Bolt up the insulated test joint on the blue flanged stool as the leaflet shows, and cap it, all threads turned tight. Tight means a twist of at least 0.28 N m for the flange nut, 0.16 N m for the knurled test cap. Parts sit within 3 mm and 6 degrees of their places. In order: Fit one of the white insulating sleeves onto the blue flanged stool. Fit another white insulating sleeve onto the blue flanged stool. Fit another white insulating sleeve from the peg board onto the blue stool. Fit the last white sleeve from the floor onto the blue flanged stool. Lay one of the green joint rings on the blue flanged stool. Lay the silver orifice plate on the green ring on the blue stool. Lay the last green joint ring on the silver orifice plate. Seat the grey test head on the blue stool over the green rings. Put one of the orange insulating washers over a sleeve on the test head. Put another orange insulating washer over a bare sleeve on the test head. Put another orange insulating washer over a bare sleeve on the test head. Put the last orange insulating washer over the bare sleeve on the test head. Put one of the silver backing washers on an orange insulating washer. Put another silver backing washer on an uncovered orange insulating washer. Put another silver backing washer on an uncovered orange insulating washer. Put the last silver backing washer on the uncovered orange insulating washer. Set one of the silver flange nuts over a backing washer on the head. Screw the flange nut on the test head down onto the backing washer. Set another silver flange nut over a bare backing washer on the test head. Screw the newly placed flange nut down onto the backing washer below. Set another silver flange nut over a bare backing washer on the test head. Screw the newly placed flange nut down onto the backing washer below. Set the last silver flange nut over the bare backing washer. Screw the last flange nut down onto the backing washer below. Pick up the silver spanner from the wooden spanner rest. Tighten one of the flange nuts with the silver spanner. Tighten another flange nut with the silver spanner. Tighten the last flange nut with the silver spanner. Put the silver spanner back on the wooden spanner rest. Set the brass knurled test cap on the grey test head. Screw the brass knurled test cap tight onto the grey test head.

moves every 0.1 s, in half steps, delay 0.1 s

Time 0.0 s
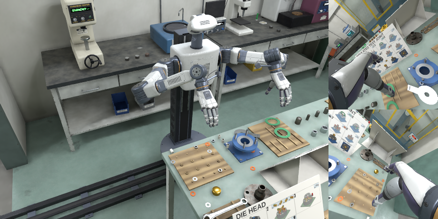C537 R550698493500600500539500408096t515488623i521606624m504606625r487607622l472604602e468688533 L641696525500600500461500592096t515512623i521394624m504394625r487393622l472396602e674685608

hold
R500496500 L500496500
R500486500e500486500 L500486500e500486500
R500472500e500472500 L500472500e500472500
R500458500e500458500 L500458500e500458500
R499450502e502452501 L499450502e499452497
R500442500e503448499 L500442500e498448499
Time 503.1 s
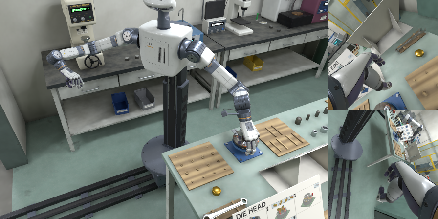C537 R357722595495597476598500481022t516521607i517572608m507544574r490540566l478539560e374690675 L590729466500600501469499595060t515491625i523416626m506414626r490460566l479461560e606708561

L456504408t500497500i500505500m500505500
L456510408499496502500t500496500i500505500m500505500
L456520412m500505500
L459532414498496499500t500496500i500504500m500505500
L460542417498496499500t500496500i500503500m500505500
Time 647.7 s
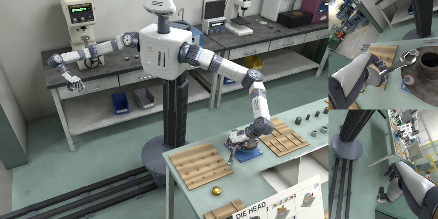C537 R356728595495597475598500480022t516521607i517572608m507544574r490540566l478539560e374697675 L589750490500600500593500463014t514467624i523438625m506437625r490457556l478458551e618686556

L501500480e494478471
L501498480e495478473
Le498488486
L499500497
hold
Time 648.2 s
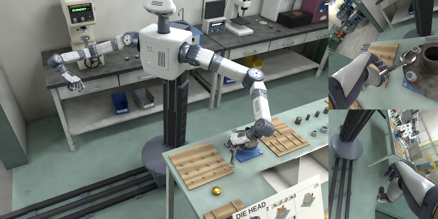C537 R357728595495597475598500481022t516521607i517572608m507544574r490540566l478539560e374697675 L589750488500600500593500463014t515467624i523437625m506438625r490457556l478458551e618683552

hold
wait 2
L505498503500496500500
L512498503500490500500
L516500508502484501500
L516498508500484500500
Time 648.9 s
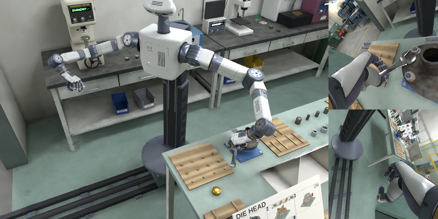C537 R356728595495597475598500481022t516521607i517572608m507544574r490540566l478539560e374697675 L591750488500600500595500468014t515467624i523437625m506438625r490457556l478458551e618684554

L512498512500488500500
L505498513
hold
hold
hold
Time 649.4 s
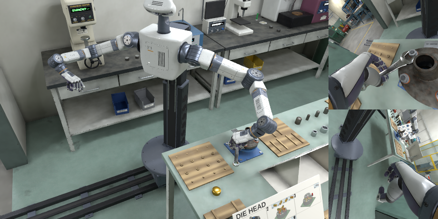C537 R357728595495597475598500480022t516521607i517572608m507544574r490540566l478539560e374697675 L592750490500600500596500473014t515467624i523438625m506438625r490457556l478458551e619687558

L500498504
L499498511
L500500513
L500500513
hold
hold
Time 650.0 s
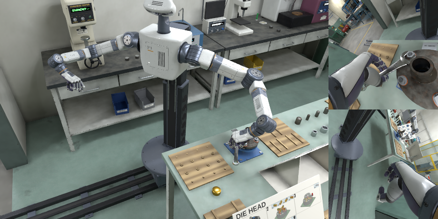C537 R357728595495597475598500481022t516521607i517572608m507544574r490540566l478539560e374697675 L592750493500600500596500473014t514467624i523438625m506438625r490457556l478458551e620688561

hold
L487498505500514500500
L477498507500526500500
L480498506500524500500
hold
hold
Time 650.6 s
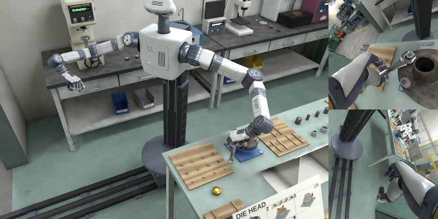C537 R357728595495597475598500480022t516521607i517572608m507544574r490540566l478539560e374697675 L589750493500600500592500462014t515467624i523438625m506438625r490457556l478458551e619687558

hold
L488498506500514500500
L477498511500530500500
L469498514500540500500e496474471
L470498517500538500500e496474471
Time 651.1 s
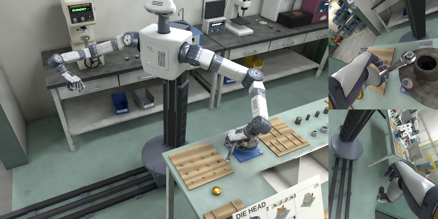C537 R357728595495597475598500480022t516521607i517572608m507544574r490540566l478539560e374697675 L587750495500600500587500450014t515467624i523438625m506438625r490457556l478458551e619684555

L472500517500538500500e495480478
L474500521500538500500e494486480
L476498522502538501500
L479498521502536501500
L484498515500524500500
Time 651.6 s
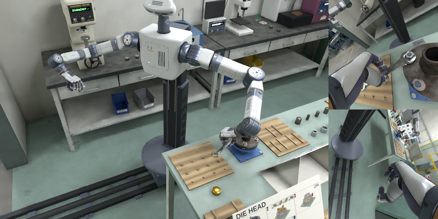C537 R357728595495597475598500481022t516521607i517572608m507544574r490540566l478539560e374697675 L581750499500600500568500427014t515467624i523438625m506438625r490457556l478458551e618681551

hold
hold
hold
hold
L493498510500514500500
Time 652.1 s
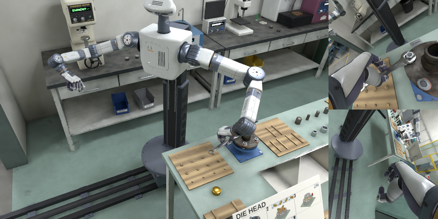C537 R357728595495597475598500480022t516521607i517572608m507544574r490540566l478539560e374697675 L579750501500600500560500420014t515467624i523438625m506438625r490457556l478458551e617680550

L486498520500528500500
L480498528500538500500
L482500529500538500500
L485500531500538500500
L488498530500538500500
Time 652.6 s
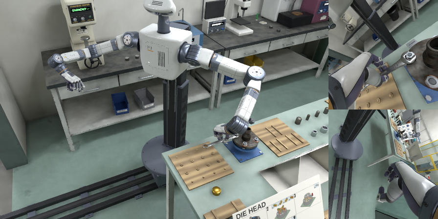C537 R357728595495597475598500481022t516521607i517572608m507544574r490540566l478539560e374697675 L575750507500600500535500406014t515467624i523438625m506438625r490457556l478458551e617678549

L490498531500538500500
L491498529502536501500
L494498522502524501500
hold
hold
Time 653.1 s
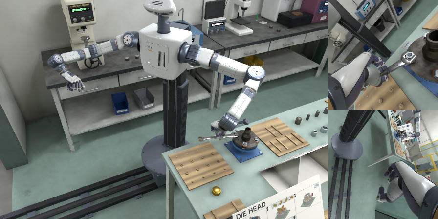C537 R356728595495597475598500481022t516521607i517572608m507544574r490540566l478539560e374697675 L573750512500600501512501401014t515467624i523438625m506438625r490457556l478458551e617677548

hold
L498500513500514500500e501492498
L497500525500528500500
L498498532500538500500
L500498533500538500500
L502498532500538500500
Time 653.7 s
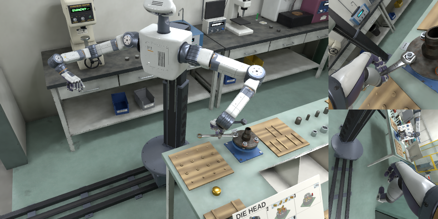C537 R356728595495597475598500481022t516521607i517572608m507544574r490540566l478539560e374697675 L573750517500600501494501400014t515467624i523438625m506438625r490457556l478458551e617677549

L504500533500538500500
L505498531500536500500
L506498529500534500500
L506498520501524498500
hold
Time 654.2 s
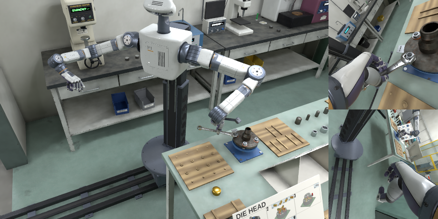C537 R357728595495597475598500481022t516521607i517572608m507544574r490540566l478539560e374697675 L574750524500600500466500406014t515467624i523438625m506438625r490457556l478458551e618679552

hold
hold
L501500503500502500500
L502500505500506500500
L497498505
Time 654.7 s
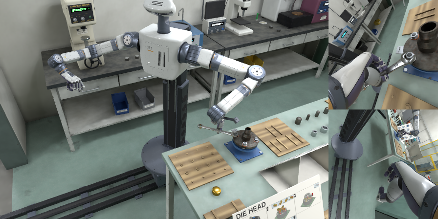C537 R357728595495597475598500481022t516521607i517572608m507544574r490540566l478539560e374697675 L574750525500600501461501408014t515467624i523438625m506438625r490457556l478458551e619679552

L493498501
L489498499499498502500
L489500499500496500500
hold
hold
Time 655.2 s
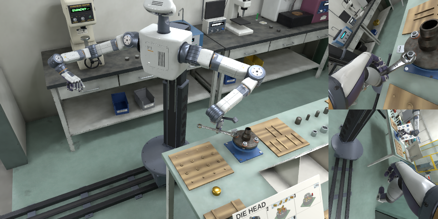C537 R357728595495597475598500481022t516521607i517572608m507544574r490540566l478539560e374697675 L573750525501600501461501408014t515467624i523438625m506438625r490457556l478458551e618677551

hold
L487498498499498502500
L478498494499494502500
L479498483500482500500
L487500472500470500500
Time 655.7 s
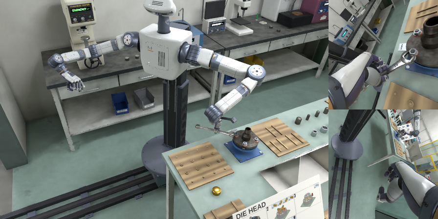C537 R357728595495597475598500481022t516521607i517572608m507544574r490540566l478539560e374697675 L570750524500600500465500406014t515467624i523437625m506438625r490457556l478458551e617675547

L491498463500462500500
L495498460500460500500
L498498459500460500500
L500500458500460500500
L503500457500460500500
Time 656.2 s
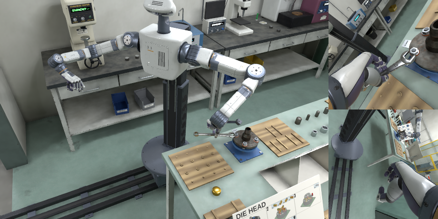C537 R357728595495597475598500481022t516521607i517572608m507544574r490540566l478539560e374697675 L568750515500600501498501400014t515467624i523437625m506438625r490457556l478458551e614672543

L506500459500460500500
L508500460498460499500
L510498460498460499500
L514498462500460500500e501496498
L518500462499460502500e503500504
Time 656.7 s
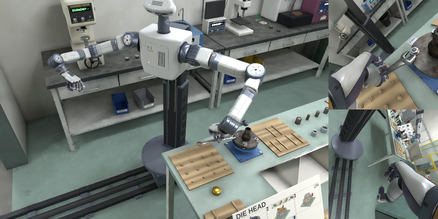C537 R357728595495597475598500481022t516521607i517572608m507544574r490540566l478539560e374697675 L571750505500600501532501405014t515467624i523437625m506438625r490457556l478458551e614670541

L522500464500460500500
L521500466498462499500
L517498470498468499500
L512500479500476500500
hold
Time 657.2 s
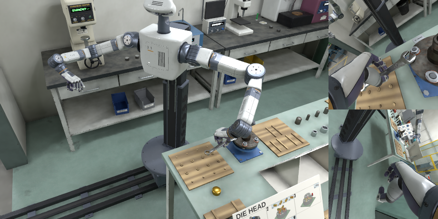C537 R357728595495597475598500481022t516521607i517572608m507544574r490540566l478539560e374697675 L575750497500600501558501418014t515467624i523437625m506438625r490457556l478458551e614671542

L502500496
L498498499498500499500t502479492m500511495
L500498500
hold
hold
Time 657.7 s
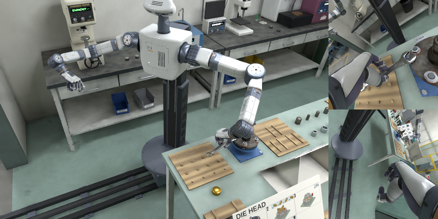C537 R357728595495597475598500481022t516521607i517572608m507544574r490540566l478539560e374697675 L575750496500600500559500419014t515467624i523438625m506438625r490457556l478458551e614671542

hold
L504500506
L507500512
L510500516
L509498513
L507498508
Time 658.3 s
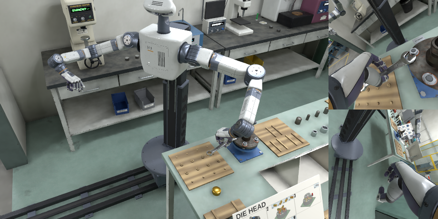C537 R357728595495597475598500481022t516521607i517572608m507544574r490540566l478539560e374697675 L577750499500600500559500419014t515467624i523438625m506438625r490457556l478458551e616675546

hold
hold
hold
L501498503
L504498506
L506500510
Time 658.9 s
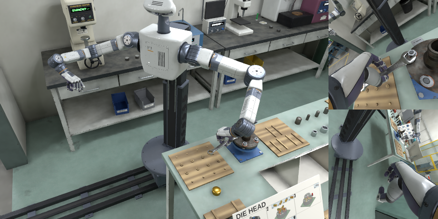C537 R357728595495597475598500481022t516521607i517572608m507544574r490540566l478539560e374697675 L578750499500600500559500419014t515467624i523438625m506438625r490457556l478458551e617676548

L506500510
L505500507
hold
hold
hold
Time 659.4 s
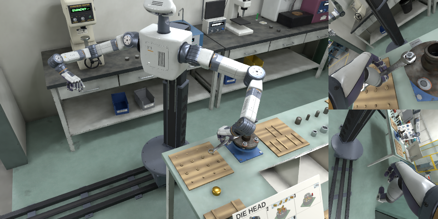C537 R357728595495597475598500481022t516521607i517572608m507544574r490540566l478539560e374697675 L579750501500600500559500419014t515467624i523438625m506438625r490457556l478458551e617678550

L492498512500514500500
L486498520500526500500
L488498516500524500500
hold
L499498502
hold
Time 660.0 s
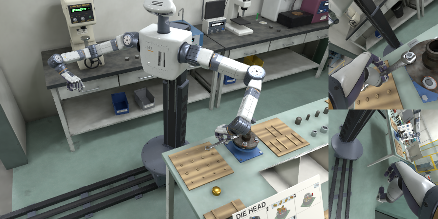C537 R356728595495597475598500481022t516521607i517572608m507544574r490540566l478539560e374697675 L577750504500600500548500412014t515467624i523438625m506438625r490457556l478458551e617677549

hold
L494500508500510500500
L490500517500522500500
L486498524500532500500
L488498525500532500500
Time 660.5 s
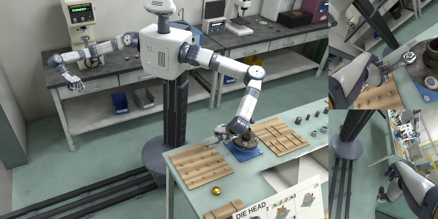C537 R357728595495597475598500481022t516521607i517572608m507544574r490540566l478539560e374697675 L576750505500600500542500409014t515467624i523438625m506438625r490457556l478458551e617677548

L490498526500532500500
L491500527500530500500
L492500525502530501500
L495498524502528501500
L497498516500520500500
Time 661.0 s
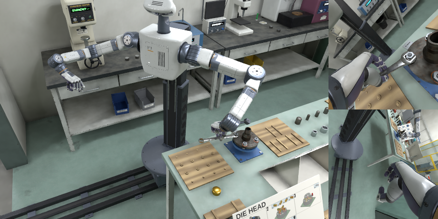C537 R357728595495597475598500481022t516521607i517572608m507544574r490540566l478539560e374697675 L573750512500600500514500401014t515467624i523438625m506438625r490457556l478458551e617676548

hold
hold
hold
L497498510500512500500e501490498
L498498519500522500500e502492501
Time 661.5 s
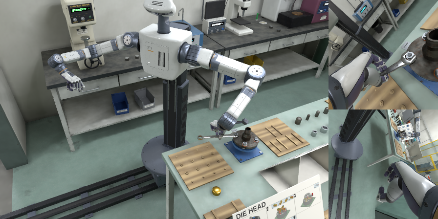C537 R357728595495597475598500481022t516521607i517572608m507544574r490540566l478539560e374697675 L573750514500600500506500400014t515467624i523438625m506438625r490457556l478458551e617676548

L498498517500518500500e500498500
Le501502503
hold
hold
L499500511500512500500
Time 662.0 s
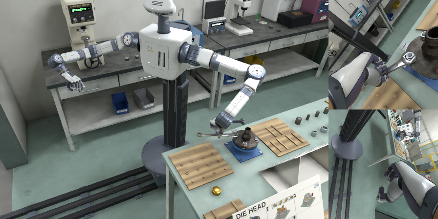C537 R357728595495597475598500481022t516521607i517572608m507544574r490540566l478539560e374697675 L573750516500600500498500400014t515467624i523438625m506438625r490457556l478458551e617675548

L499498520500522500500
L500498518500520500500
L499498506
hold
hold
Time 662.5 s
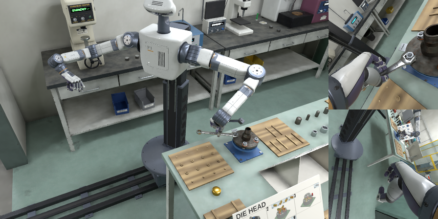C537 R357728595495597475598500481022t516521607i517572608m507544574r490540566l478539560e374697675 L573750519500600500487500401014t515467624i523438625m506438625r490457556l478458551e617676549

L499500511500510500500
L502498519500520500500
L502498519500518500500
hold
hold
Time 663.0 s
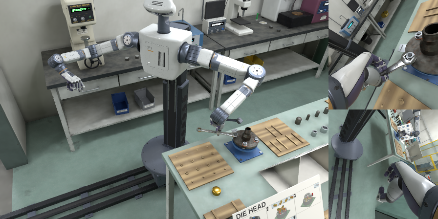C537 R357728595495597475598500481022t516521607i517572608m507544574r490540566l478539560e374697675 L573750521500600500477500403014t515467624i523438625m506438625r490457556l478458551e618677550

hold
L502500510500512500500
L504500520500522500500
L503498517500520500500
L501498507
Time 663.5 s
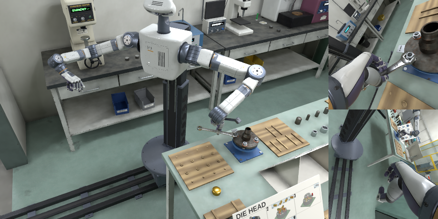C537 R356728595495597475598500481022t516521607i517572608m507544574r490540566l478539560e374697675 L574750523500600500468500405014t515467624i523438625m506438625r490457556l478458551e618677551

hold
hold
L500498504500504500500
L503498508500508500500
L501498507500508500500
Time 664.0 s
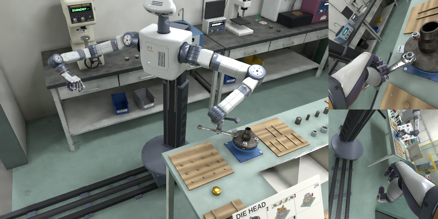C537 R357728595495597475598500481022t516521607i517572608m507544574r490540566l478539560e374697675 L574750524500600500465500406014t515467624i523438625m506438625r490457556l478458551e618677552

hold
L500500500
hold
hold
L498498499500496500500
L497498496500494500500
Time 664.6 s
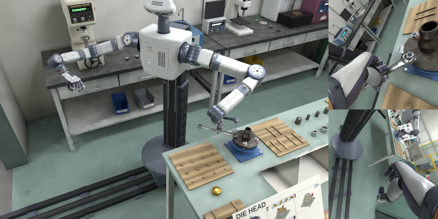C537 R357728595495597475598500481022t516521607i517572608m507544574r490540566l478539560e374697675 L574750525500600500463500407014t515467624i523438625m506438625r490457556l478458551e619678552

L494498495500494500500
L491500496500496500500
L488500497500496500500
L490498497500496500500
L492498498
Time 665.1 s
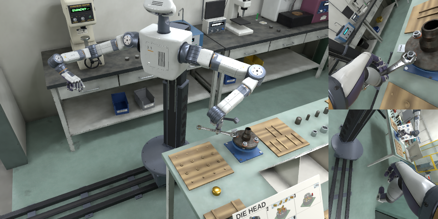C537 R357728595495597475598500481022t516521607i517572608m507544574r490540566l478539560e374697675 L572750524500600500467500406014t515467624i523438625m506438625r490457556l478458551e618676550

hold
hold
hold
L489498499500496500500
L478498494500492500500
L480498482500482500500
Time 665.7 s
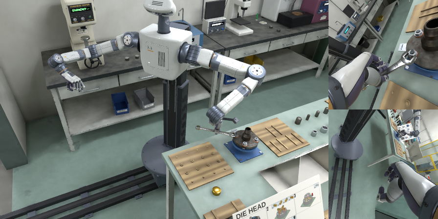C537 R357728595495597475598500481022t516521607i517572608m507544574r490540566l478539560e374697675 L570750523500600500470500405014t515467624i523438625m506438625r490457556l478458551e617675547

L489498468500472500500
L495500460500464500500
L498500459500460500500
L499500460500460500500
L504498460499458502500
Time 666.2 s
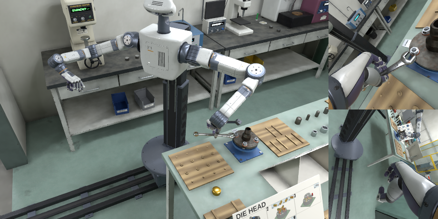C537 R357728595495597475598500481022t516521607i517572608m507544574r490540566l478539560e374697675 L568750515500600501498501400014t515467624i523438625m506438625r490457556l478458551e614671542

L506498459499460502500
L510498460500460500500
L513500460500460500500
L515500460500460500500
L516500461498460499500
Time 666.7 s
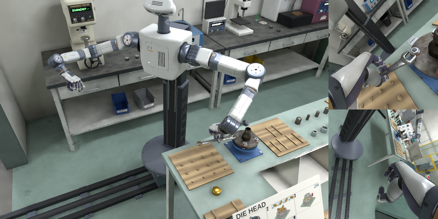C537 R357728595495597475598500481022t516521607i517572608m507544574r490540566l478539560e374697675 L571750505499600501532501405014t515467624i523438625m506438625r490457556l478458551e614670541

L519498465498460499500
L523500467500460500500
L523500467500462500500
L520500472500470500500
L514498480500478500500t503479492i499509497m499511495
